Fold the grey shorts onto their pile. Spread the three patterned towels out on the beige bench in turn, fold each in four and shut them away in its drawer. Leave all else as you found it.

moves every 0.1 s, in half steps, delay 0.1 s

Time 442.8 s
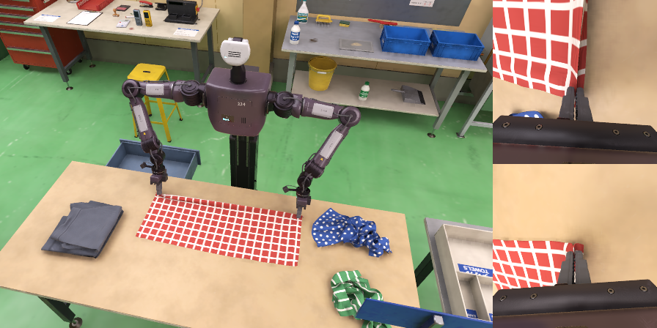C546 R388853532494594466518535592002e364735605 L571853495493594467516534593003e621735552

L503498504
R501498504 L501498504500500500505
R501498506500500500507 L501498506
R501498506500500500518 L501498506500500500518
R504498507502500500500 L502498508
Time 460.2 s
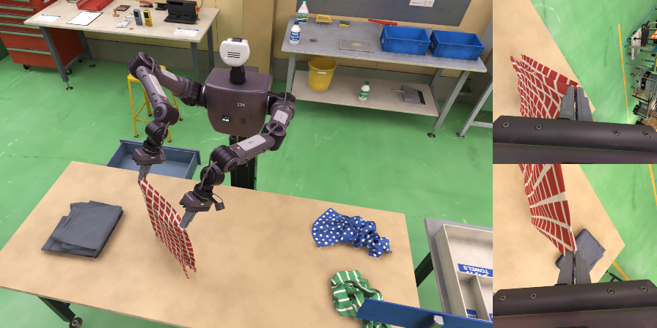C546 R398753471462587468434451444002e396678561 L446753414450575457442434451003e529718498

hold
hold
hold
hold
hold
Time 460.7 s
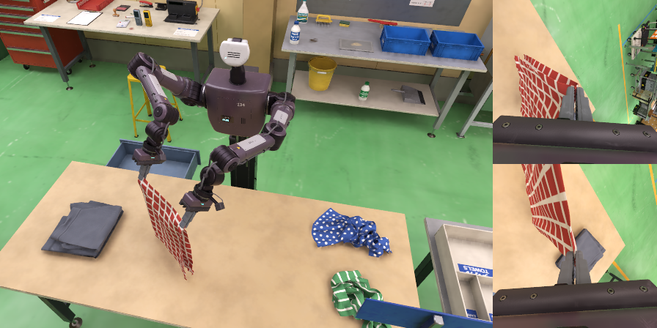C546 R398753471462587468434450444002e396678561 L446753414450575457442434451003e529718498

hold
hold
hold
hold
hold
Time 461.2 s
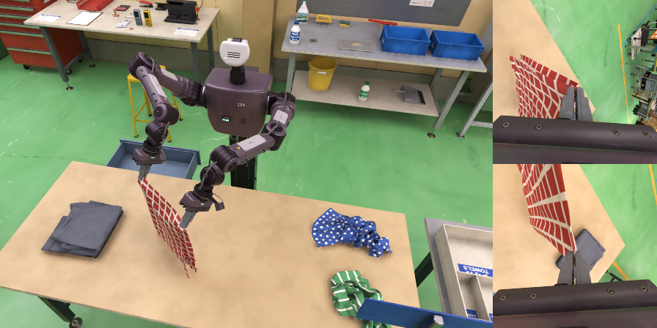C546 R398753471462587468434450444002e396678561 L446753414450575457442434451003e529718498

hold
hold
hold
hold
hold
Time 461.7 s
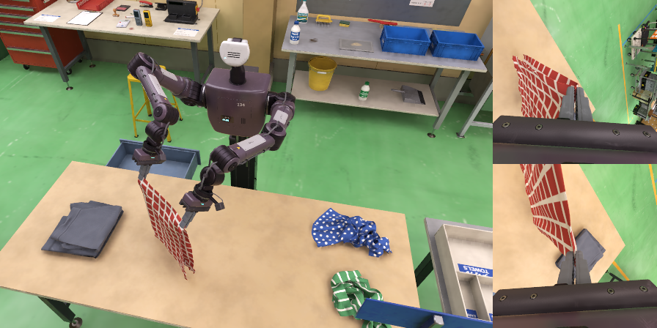C546 R398753471462587468434450444002e396678561 L446753414450575457442434451003e529718498

hold
hold
hold
hold
hold
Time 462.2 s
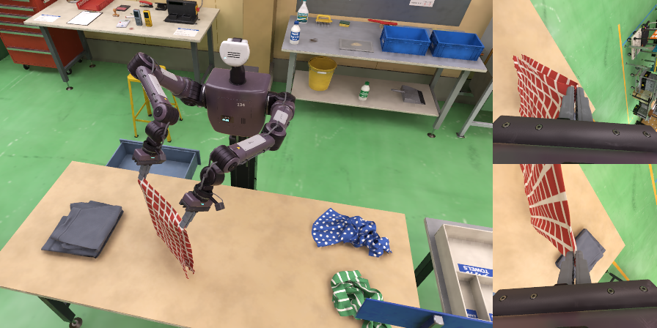C546 R398753471462587468434450444002e396678561 L446753414450575457442434451003e529718498

hold
hold
hold
hold
hold
hold
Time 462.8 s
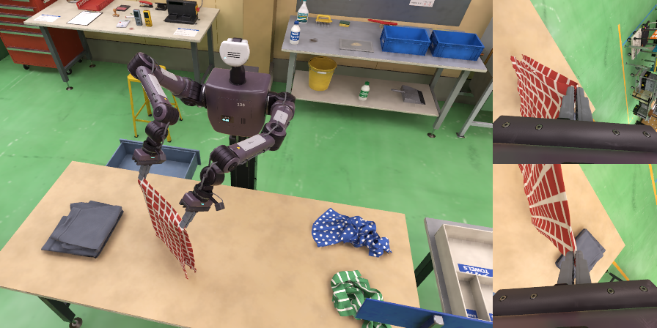C546 R398753471462587468434450444002e396678561 L446753414450575457442434451003e529718498

hold
hold
hold
hold
hold
R517512515 L518514517502500500500
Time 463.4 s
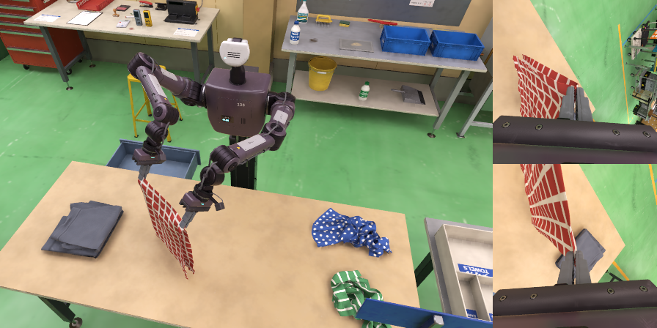C546 R398753471462587468434450444002e396678561 L446753414450575457442434451003e529718498

R530526526 L532528528
R537532529 L539532531502500498500
R537532529 L539532531502500498500
R535532530 L535534532504500497500
R530534528 L531534530
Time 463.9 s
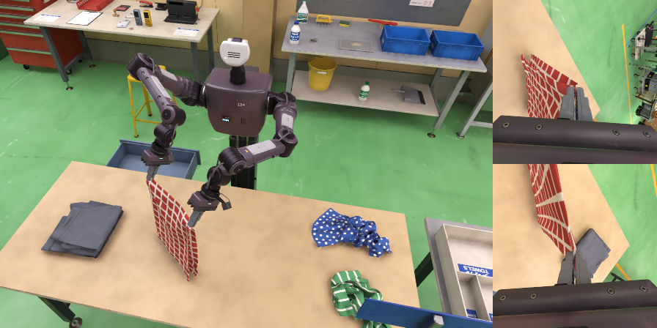C546 R405760476462587468434450444002e396679560 L453760420451577458441436451003e543725495

R530534528 L530532528502500498500
R532534528502500498500 L533534530504500497500
R534534528 L533534530504500497500
R533534530 L534534528504500497500
R532534528502498498500 L532536528504500497500
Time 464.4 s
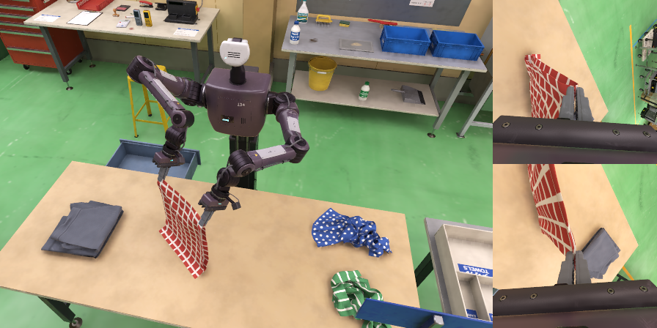C546 R414771484463587469433451444002e396681557 L463771428454579460440439449003e557734495

R532534528e510504481 L532536528503500495500
R530536528502500498500 L532536528503500495500
R530538528 L531536530504500497500
R532540528502500498500 L531540530504500497500
R533540530 L532542528504500497500
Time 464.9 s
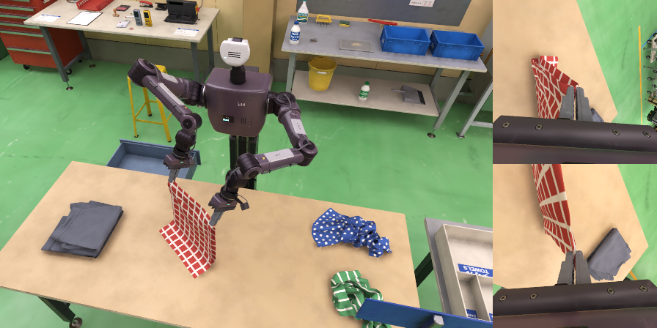C546 R422780491464588469433453443002e398682553 L470780435456582462438442447003e564738496

R533542530502500498500 L532542528503500495500
R532544528504500497500 L533542530503500495500
R532544528 L533544530504500497500
R533544530502500498500 L532544528504500497500
R533546530e528518466 L532546528503502495500
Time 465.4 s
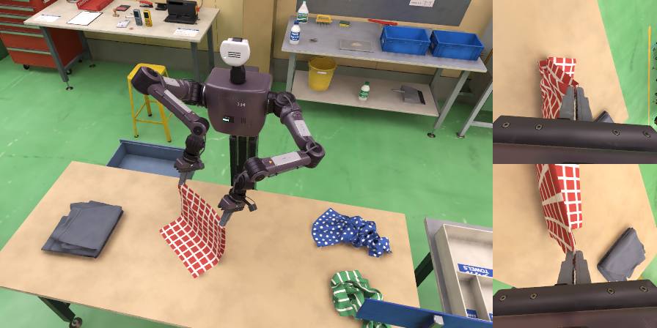C546 R432794499466590471432456442002e403687543 L480794443459584465436446445003e575746501

R531546530502500498500 L531546530503502495500
R531546530 L531546530504500497500
R533546530502498498500 L533546530504498497500
R533544530504498497500 L533544530
R533544530503500495500 L533544530502500498500
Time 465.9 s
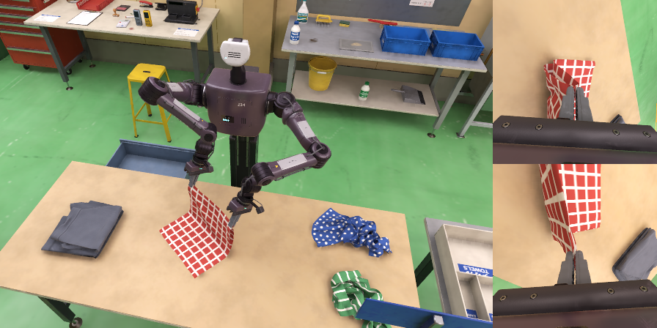C546 R440806506468591472431458441002e410692535 L488806450462587468434450444003e581750504

R533544532503500495500 L533544532503502495500
R533544532504500497500 L533544532
R533546530504500497500 L533544530502500498500
R533546530503500495500 L533544532502500498500
R533544532503500495500e536536476 L533544532504500497500
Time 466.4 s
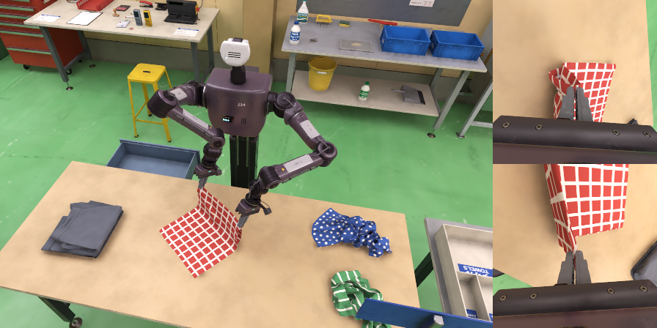C546 R449819514471592475430462440002e419701526 L498819458464588470433453443003e590754511

R533544532501500496500 L533544532
R533544532501500496500 L533544532502500498500
R534544534503500495500 L535544532501500496500
R534546534505500495500 L534544534
R534546534505500495500 L534544534504500497500
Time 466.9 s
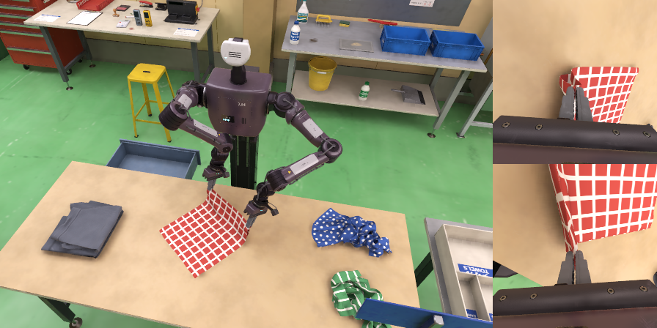C546 R459831522474594478428466439002e430713520 L508831466466590471431456442003e598756518

R536544533505500495500 L536544533
R538544535505498493500e521556492 L538544533502500498500
R538544535505500493500e509568492 L538544535502500498500
R536540533505500493500 L536540533502500498500
R521524520 L521524522
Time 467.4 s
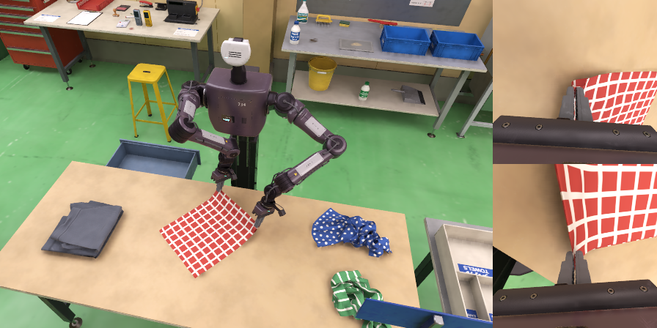C546 R469844531479596482427473438002e436728517 L518844475468591474431459441003e604757526

hold
R498500502
hold
hold
hold
